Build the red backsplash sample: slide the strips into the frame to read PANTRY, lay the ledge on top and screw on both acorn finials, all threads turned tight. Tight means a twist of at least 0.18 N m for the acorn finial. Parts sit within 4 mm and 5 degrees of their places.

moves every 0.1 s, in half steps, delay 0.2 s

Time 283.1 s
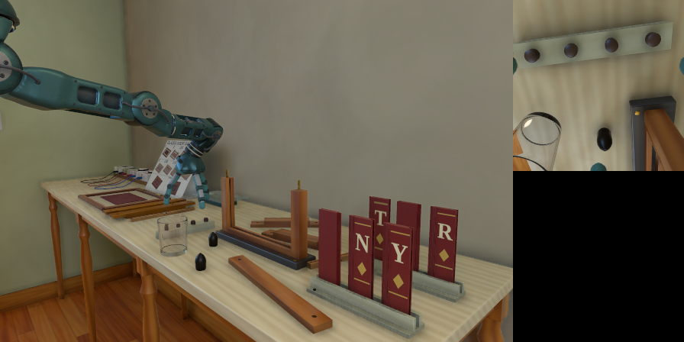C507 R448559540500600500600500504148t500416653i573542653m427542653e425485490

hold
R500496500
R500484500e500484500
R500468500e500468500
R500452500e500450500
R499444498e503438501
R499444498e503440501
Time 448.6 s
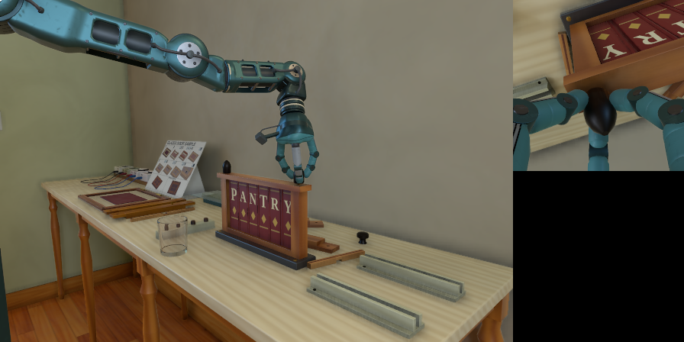C507 R530529473515596525520472594022t500481653i518510652m484510652e465462447

R496500508518626505500
R496500508519626507500
R499500509519624507500
R500500508517624507500
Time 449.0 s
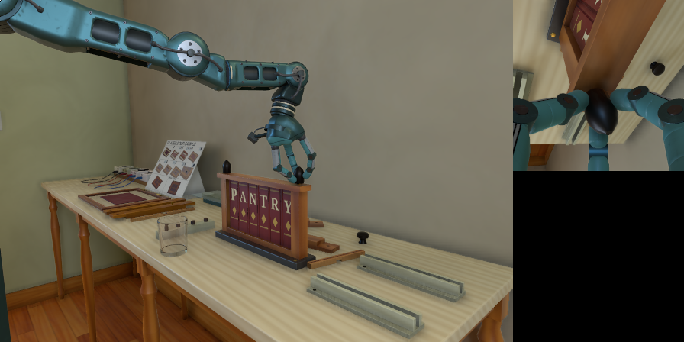C507 R529529473531594514585466541023t500481652i518511653m483510653e466461446

R502500508515626508500
R505498509514626510500t500514494i481488489m517490490
R507498508512624511500
R506498506509624510500
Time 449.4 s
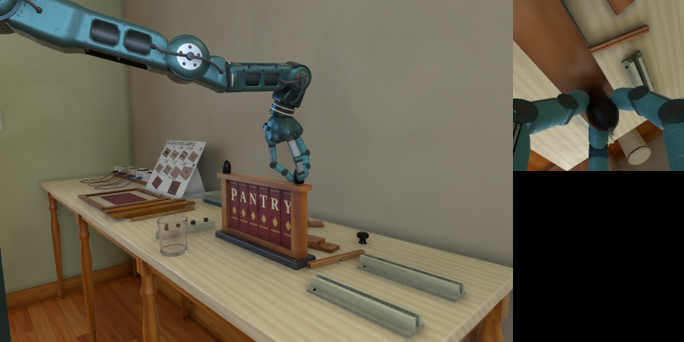C507 R529530473529595494585471457022t500482652i519511653m484509652e466463444

R506498506507626508500
R508500504505628509500
R507500502502626508500
R506500500502626506500
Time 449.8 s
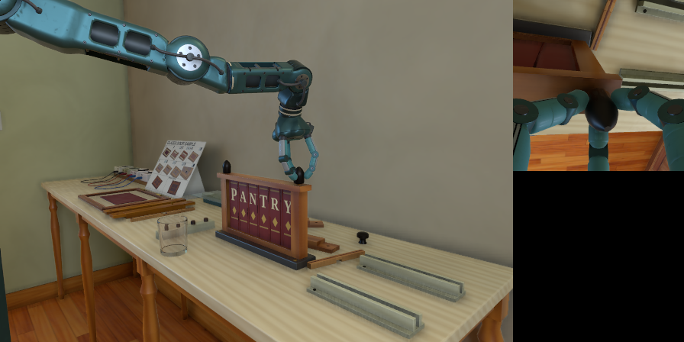C507 R529530474510598481522479405022t500481652i519511653m485509651e467464443

R506500500499624504500t500512495i485490492m513493494
R504500499499612503500t500505498i494496497m505497498
R504500499498592501500t500499500i501500500m499500500
R501500497500556500500t500499500
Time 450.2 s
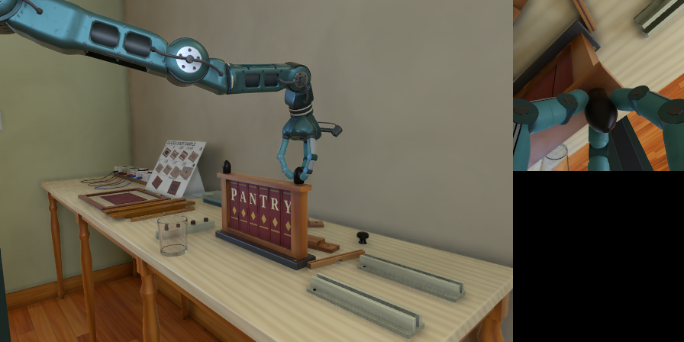C507 R530530474487598483442479421022t500481653i518511653m484509652e466464443

Rt500498500i501501500m499501500
R499500498497504499500t500498500i501501500m498501500
Rt500495500i504502500m495503500
Rt500491499i507504499m492505500
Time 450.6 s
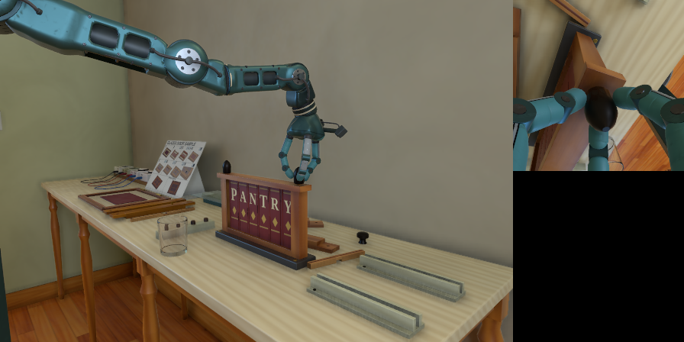C507 R530530474482598489419479445027t500478653i521512653m483510652e465465444

R501500497t500493499i505503499
hold
hold
R500500500500468500500
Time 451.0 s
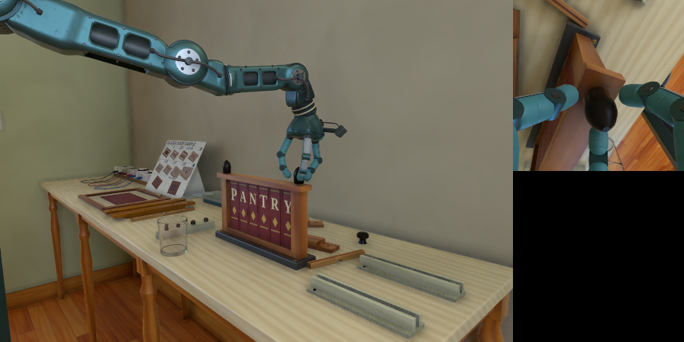C507 R530530474483598488419479445042t500470652i526515652m476514652e465465445

R498498501500432500500
R496498501501402497500i499500500
R496498499501386496500m499500500
R496500499500376492500
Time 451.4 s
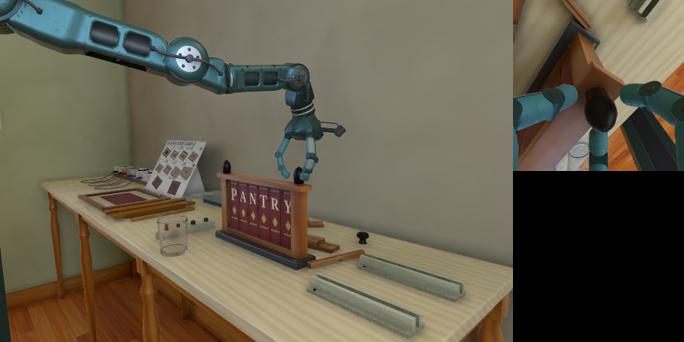C507 R530529474489598482447479418043t500470652i527515652m475515652e466464444

R496498499499374490500
R496500499497374490500
R497498497495374489500
R497498497495374489500
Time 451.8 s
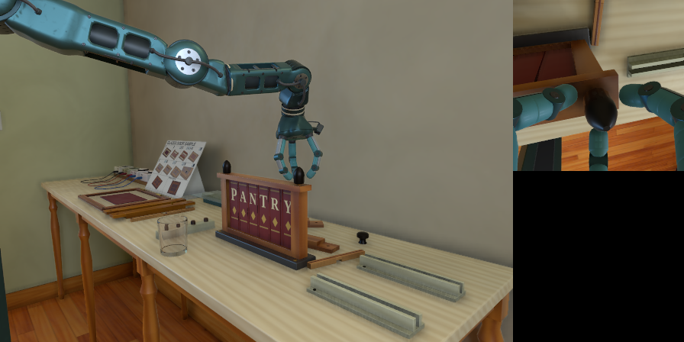C507 R529529474510598481518479404043t500470652i526515652m474515652e466466443

R495502497493374490500
R497498497490376488500
R497498497488376489500
R497500497486374490500
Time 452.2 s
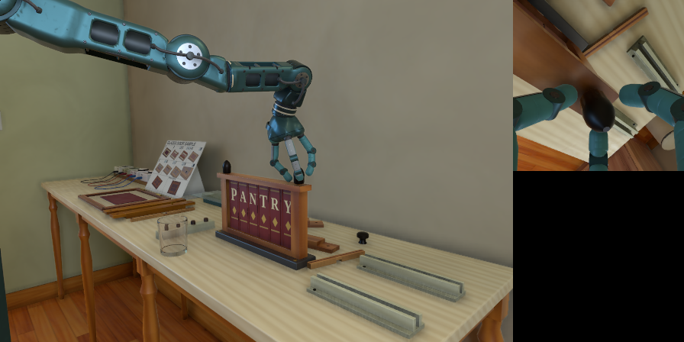C507 R530529474530595495584471454043t500470652i526515652m474515652e467463443

R497500497485376492500
R499500498483376493500
R501498497484376495500
R502498499482374495500
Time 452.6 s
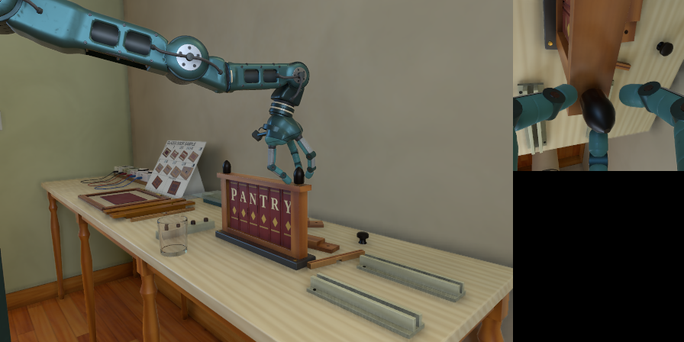C507 R529529473532594515586465537043t500470652i526515652m474515652e466463445

R504500499482374497500
R504500501483374499500
R504500501484376501500
R503502501486374502500
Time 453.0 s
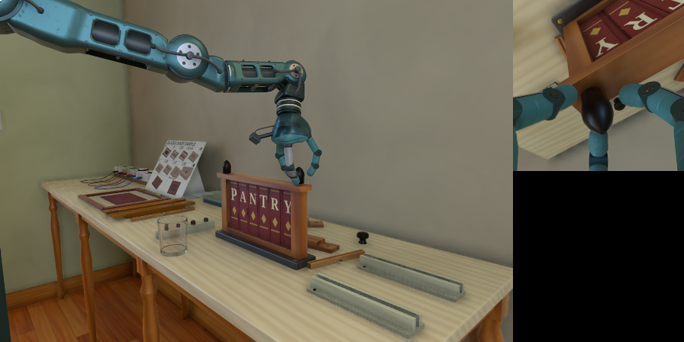C507 R530529473516595526523471593043t500470652i526515652m474515652e465462447

R503502501487374504500
R505502503489376504500
R506500505490376503500
R503502503495374504500
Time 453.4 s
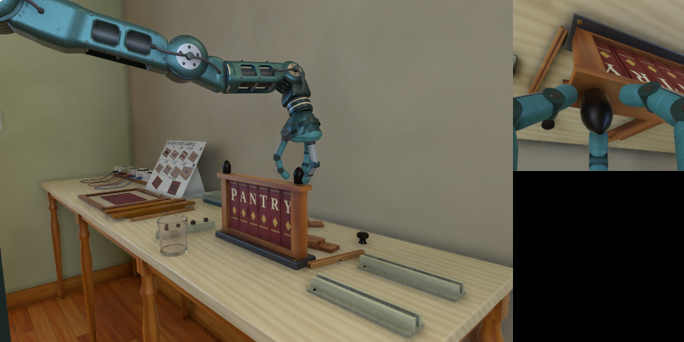C507 R530529473492598519441479578043t500470652i526515652m474515652e465462447

R503502503495378504500t500502500i498499500m502499500
R503500501496392501500t500508500i493496500m507496500
R503500501498412501500t500511500i490494500m510494500
R500502500500448500500t500511500i490494500m510494500
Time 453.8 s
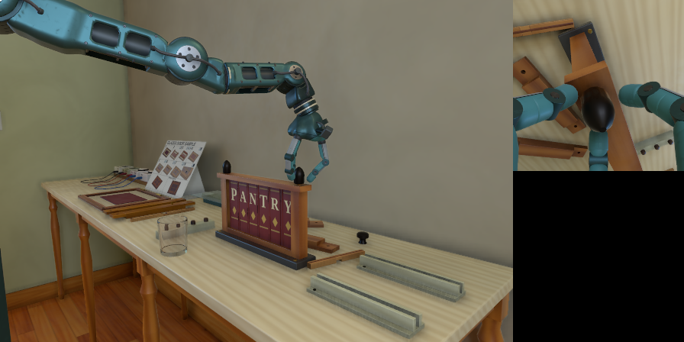C507 R530529474479598501402479507041t500471652i525514652m475515652e465463446

R500500500500480500500t500501499i498499499m502499499
R500500500t500504497i492496495m506497496
Rt500508496i488493493m510494494
hold
